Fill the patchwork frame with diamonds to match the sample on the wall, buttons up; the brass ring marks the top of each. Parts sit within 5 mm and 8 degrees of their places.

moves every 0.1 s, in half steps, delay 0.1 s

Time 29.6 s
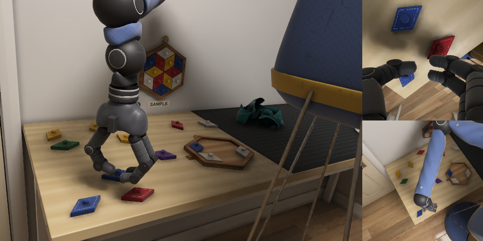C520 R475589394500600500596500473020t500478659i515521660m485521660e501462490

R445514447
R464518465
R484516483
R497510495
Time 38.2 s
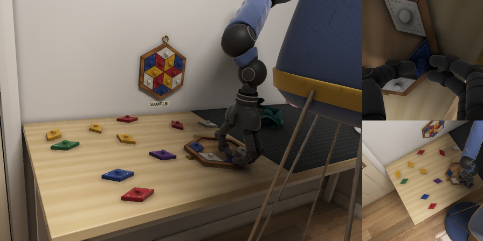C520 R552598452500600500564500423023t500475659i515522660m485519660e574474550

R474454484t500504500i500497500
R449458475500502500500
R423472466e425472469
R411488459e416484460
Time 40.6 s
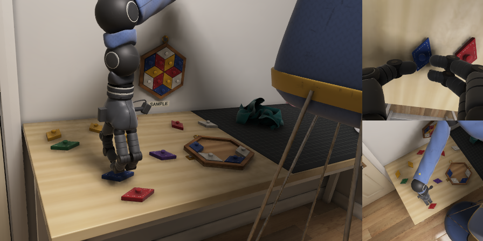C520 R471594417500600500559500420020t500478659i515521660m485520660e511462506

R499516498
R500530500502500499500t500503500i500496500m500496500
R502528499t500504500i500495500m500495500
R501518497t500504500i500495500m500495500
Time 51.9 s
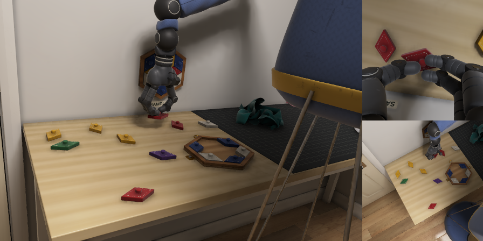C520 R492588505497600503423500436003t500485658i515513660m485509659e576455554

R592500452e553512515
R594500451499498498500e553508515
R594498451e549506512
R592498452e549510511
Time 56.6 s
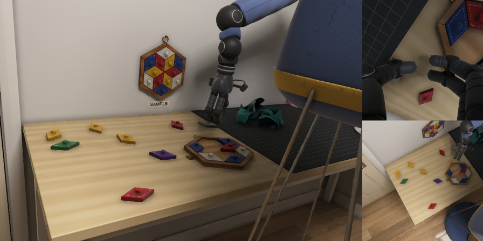C520 R543589510499600500462500408020t500478659i515520660m485520660e623454562

R477504585502468499500e507482501
R481512571501468497500
R487518548502472499500
R493516522502480499500
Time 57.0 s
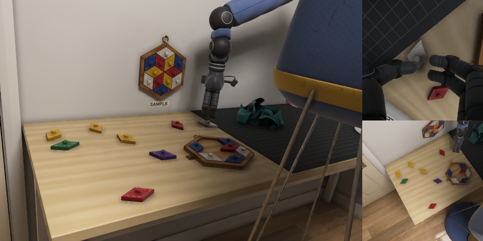C520 R538592528500600499485499401020t500478659i515520660m485520660e625450562

R498510505502490499500
hold
R500500496501500502500
R500498496
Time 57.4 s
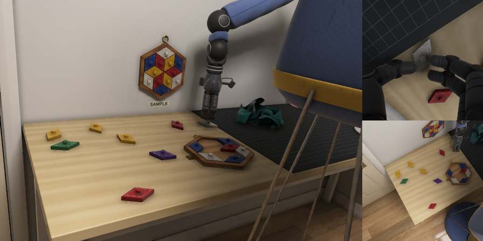C520 R538594530501600500492500400020t500478659i515520660m485520660e624451562

hold
R501506497
R500522496
R500528496t500504500i500495500m500495500
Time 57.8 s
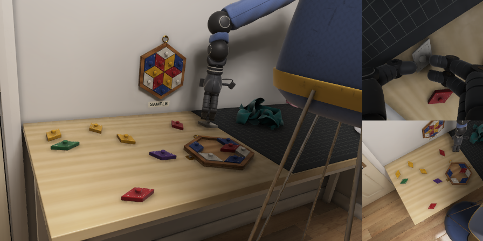C520 R538596530500600500492500400020t500478659i515520660m485520660e624452562

R499522498
R499510498t500504500i500495500m500495500
R501502497t500504500i500495500m500495500
Ri500495500m500495500
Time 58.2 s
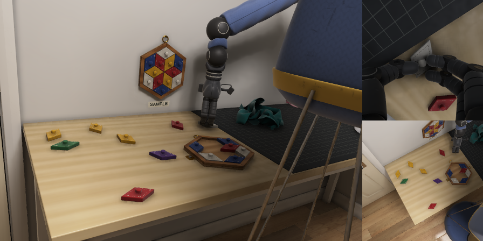C520 R537600530500600500492500400010t500482659i515515660m485515660e623455562

Rt500499500i500495500m500495500
Ri500500499m500495500
Rt500500499i500499499m500498500
Rt500503498i500498499m500500499
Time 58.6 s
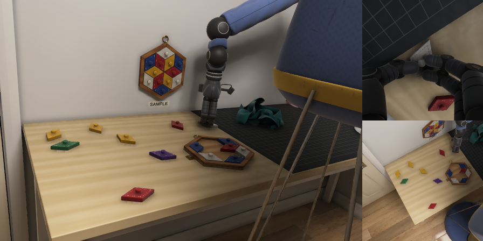C520 R538600530500600500492500400007t500482659i515512660m485510660e623455562

Rt500505498i500496499m500500499
hold
R500490496m500499500
R500480496
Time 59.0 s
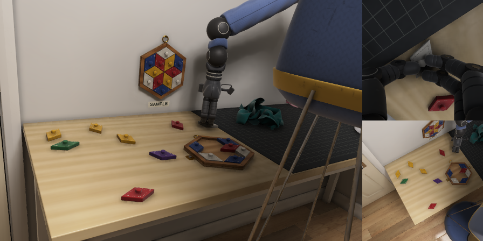C520 R538600530500600500492500400004t500484658i515512660m485509659e623455562

R499464489502494499500t500503499i500495498e501480502
R498448479502484499500e499468503
R494446458500474500500
R493462436500468500500
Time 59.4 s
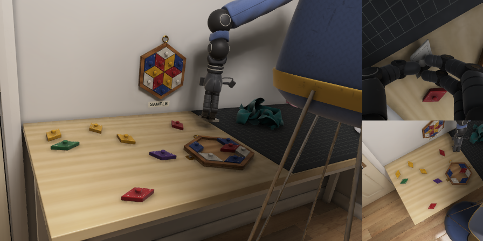C520 R537592527500600500500500400003t500485658i515512661m485508659e623451562

R491478423500466500500
R491490419499466498500
R490498417499466498500e447502498
R492498416500464500500
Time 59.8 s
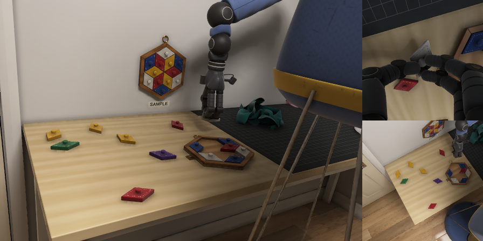C520 R536588513500600500522500402003t500485658i515512661m485508659e616449562

R492498416500464500500
R492500416499464498500
R490504421499466498500
R492514429500466500500e443516489
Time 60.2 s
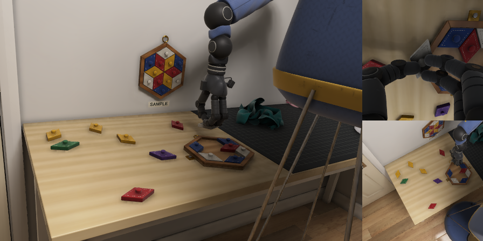C520 R534589493500600500551500414003t500485658i515512661m485508659e602451561

R495518448500470500500e459520490
R499516471500480500500e484520495
R501512488498490501500e502508499
R501504497498496501500e509504500
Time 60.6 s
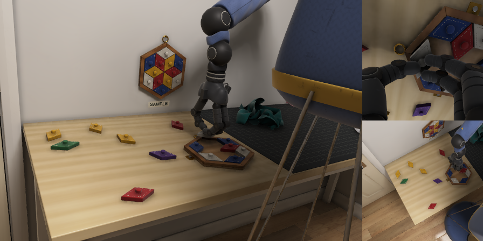C520 R533592484500600500566500425003t500485658i515512661m485508659e592455559

hold
hold
hold
R501502497498500496500
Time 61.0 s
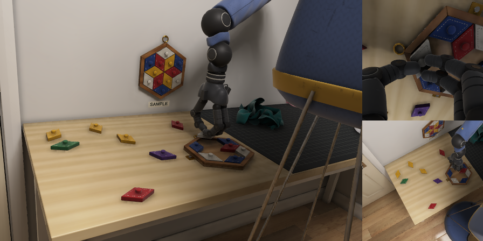C520 R533593484500600500567500425003t500485658i515512661m485508659e592455559

R501508497499498494500
R501516497
R500522496
R499518498
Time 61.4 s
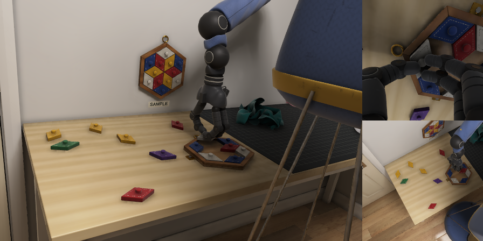C520 R533596484503600499567497426003t500485658i515512661m485508659e590456558

R496508502
R498502501t500503499i500494497m500499499
R499502498
hold
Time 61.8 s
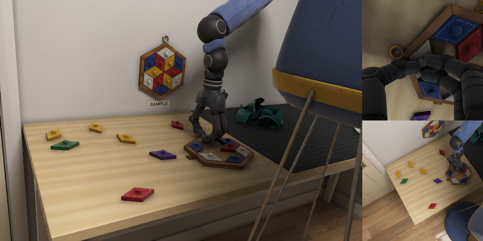C520 R533598484503600499567497426003t500484658i515512661m485508659e590458558

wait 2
R501500497t500502499i500497498
Rt500499500i500499500
Rt500498500i500502500m500502500
Rt500497500i500503500m500503500
Rt500496500i500504500m500505500
Rt500493501i500508500m500510501
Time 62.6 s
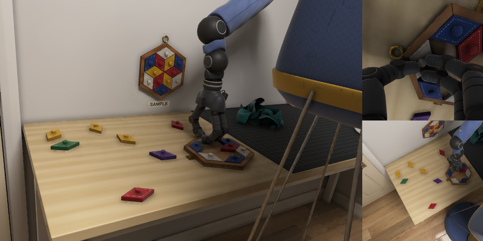C520 R533599484503600499567498426006t500483658i515514660m485509658e590459558

Rt500493501i500508500m500509501
Rt500494501i500507500m500507501
R499494498i500502500
R499484498t500497501i500499500
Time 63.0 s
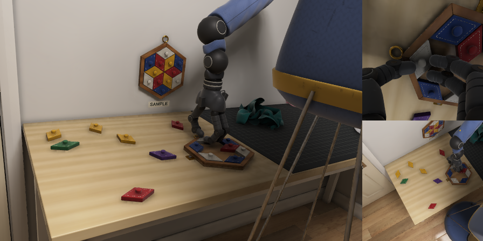C520 R533599484503600499567498426020t500477658i515521660m485518659e590459558

R489468497t500501500
R471454497500496500500t500503500
R444456500500494500500t500504500e466462495
R415472502500492500500
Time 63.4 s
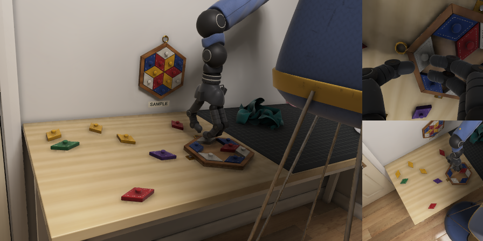C520 R530593484502600499568498427022t500476659i515521660m485520660e588455558

R397486502500492500500
R393496502500492500500
R393496502501492502500
R394496501501492502500e428498470
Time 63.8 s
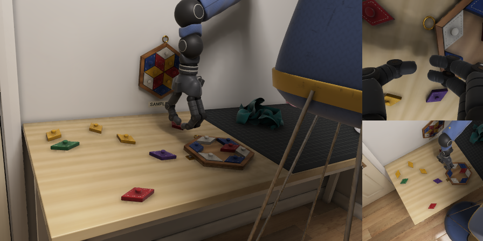C520 R509589485503600499572497431020t500478659i515521660m485520660e574451553

R394496501501492502500e430496469
R393496502502490504500e430496466
R394498504502490504500
R394498504501492502500
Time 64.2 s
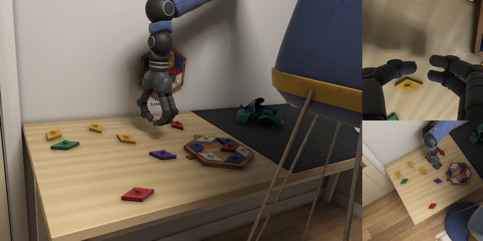C520 R489589486502600499576497435020t500478659i515521660m485520660e557450546

R395498503501492502500
R394496501502492504500
R394496501502492504500
R395498503501492502500
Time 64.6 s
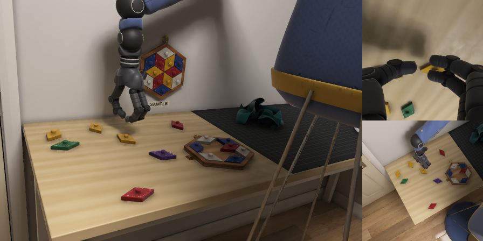C520 R462589487502600499581498441020t500478659i515521660m485520660e542451537

R404506503501492502500e434506447
R423514500502492504500e444510453
R450518499502492504500e465520468
R478518500502494504500
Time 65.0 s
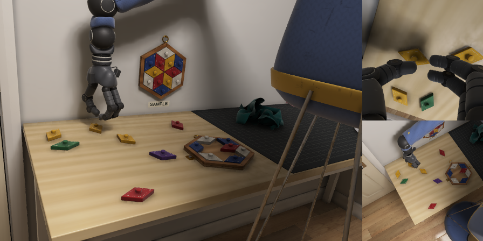C520 R441591488501600499584499446020t500478659i515521660m485520660e528452526

R493512499
hold
hold
hold
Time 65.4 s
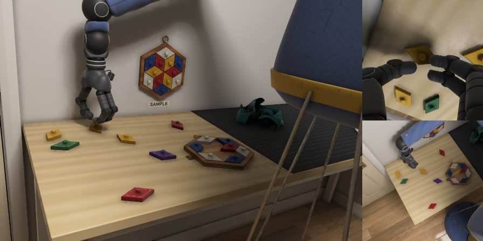C520 R438594488500600500586500449020t500478659i515521660m485520660e526455524

R502514499
R501528502502500499500t500504500i500496500m500496501
R502528499i500495500
R501518497t500504500i500495500m500495500
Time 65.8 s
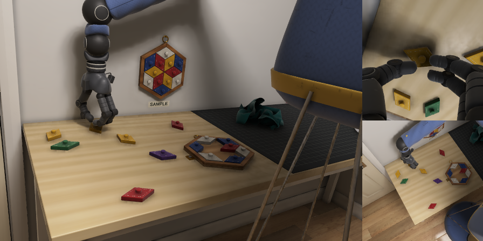C520 R438597489500600500586500449018t500479659i515520660m485519660e526457523

Rt500504500i500495500m500495500
Ri500495500m500495500
Rt500498500i500495500m500495500
Ri500500499m500495500
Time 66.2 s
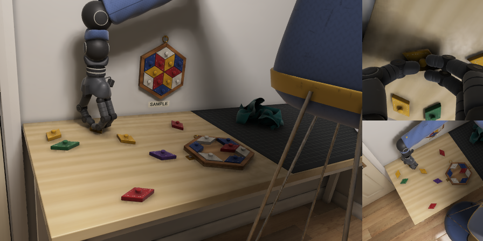C520 R438600489500600500586500449007t500484659i515514660m485513660e526459523

R499498498t500500499i500499499m500498499
Rt500504499i500498499
Rt500506498i500496499m500499499
Rm500499499
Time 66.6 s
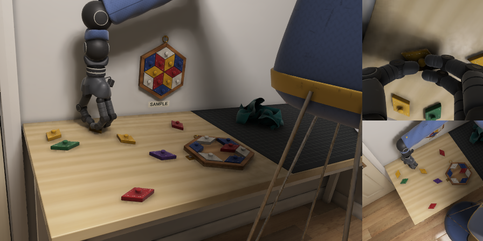C520 R438600489500600500586500449006t500483659i515513660m485509660e526459523

Ri500496498m500498499
R501496497
R501494497i500495498
R501484497
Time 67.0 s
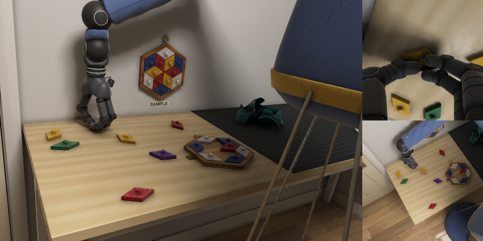C520 R438600489500600500586500449003t500485658i515512660m485508659e526459523

R503474496500502500500
R513456495500506500500
R532446497500510500500
R564454493500514500500
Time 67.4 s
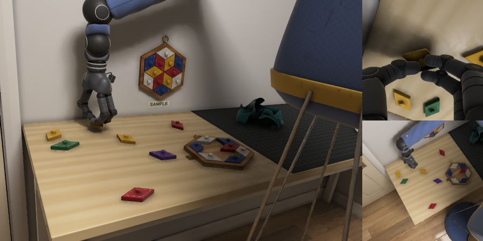C520 R439595488500600500585500447002t500485658i515512660m485508659e527455525

R589472489500518500500e556484547
R604488486499520498500
R606496487499518498500
R606502487499518498500
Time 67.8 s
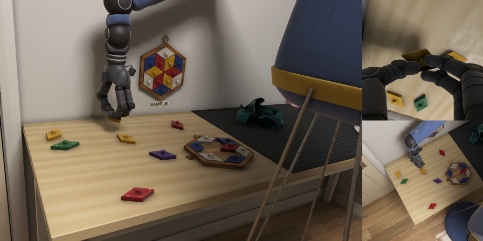C520 R457588487499600501577501436002t500485658i515512660m485508659e540451535

R604498488499518498500
R606498487499518498500e569502541
R606500487499518498500
R604500486499520498500
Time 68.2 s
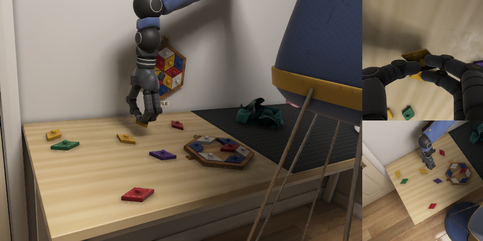C520 R480588485499600501568501426002t500485658i515512660m485508659e555452545

R604498486499520498500
R606498487499518498500e573504532
R606498487499518498500
R604498488499518498500
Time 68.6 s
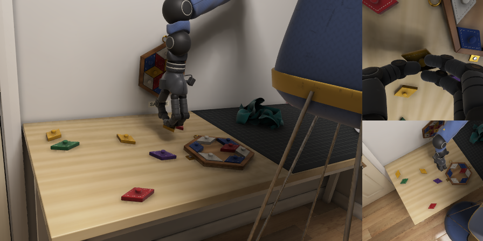C520 R504588483499600500556501417002t500485658i515512660m485508659e570453552

R604500488499518498500
R604500488499518498500e576510521
R602502487499518498500e576508519
R587510488499518498500e566514513
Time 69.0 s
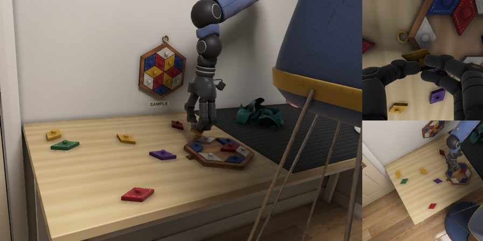C520 R524588481499600500546500411002t500485658i515512660m485508659e587455557

R567518490499518498500
R537520494499514498500
R514514497502508499500
R504508498
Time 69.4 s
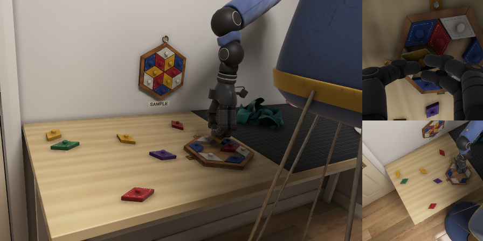C520 R541592479500600500532500405002t500485658i515512660m485508659e597459559

hold
hold
hold
R501502497498508496500
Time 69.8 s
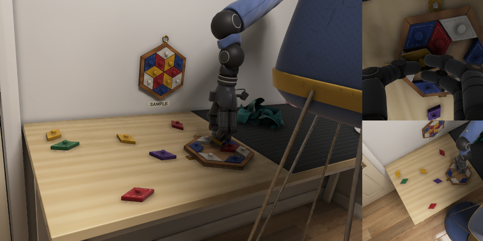C520 R542593479500600500531500405002t500485658i515512660m485508659e597460559

R501508497497514495500
R501516497498510496500
R501520497500504500500
R502516499
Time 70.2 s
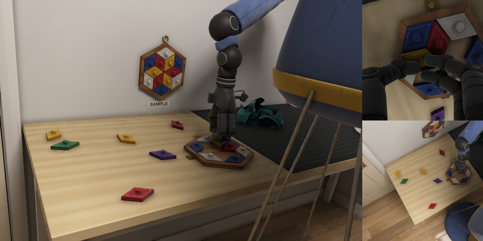C520 R542595479503600499525498403002t500485658i515512660m485508659e597462559

R503510501
R502504499
R501502497
hold
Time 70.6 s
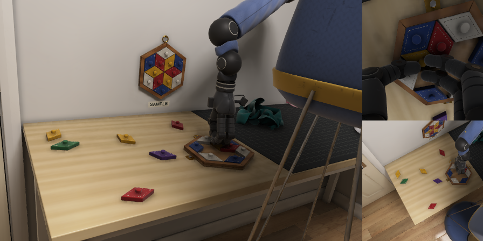C520 R542598480502600499524498403002t500485658i515512660m485508659e598464559

hold
R501500497t500502499i500496498
R501502497t500501500i500499499
Rt500499500i500501500m500501500
Rt500498500i500502500m500503500
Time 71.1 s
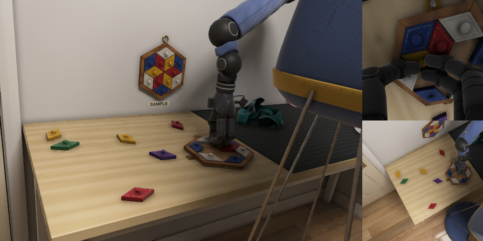C520 R542599480502600499524498403003t500485658i515512660m485508659e598464559

Rt500496500i500503500m500504500
Rt500495500i500505500m500505500
Rt500492501i500508501m500510501
Rt500492501i500506500
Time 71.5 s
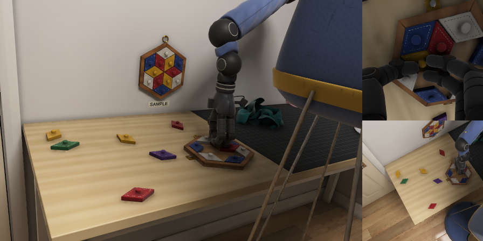C520 R543599480502600499524498403009t500482658i515515660m485511659e598464559

R501490497
R499480498t500496501i500502500
R490466507500504500500t500501500i500500501e505468504
R477454521500508500500t500504500e507458505
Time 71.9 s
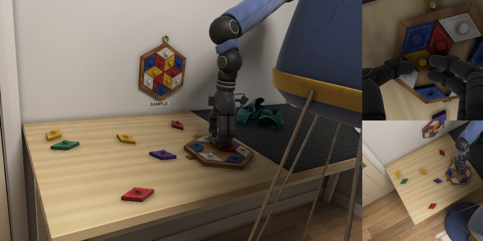C520 R542596480502600499524498403024t500474659i515521660m485520660e598463559

R460458539500510500500i500499500
R449476554500512500500
R440488563501514502500m500501500
R440494566503516501500e498486501
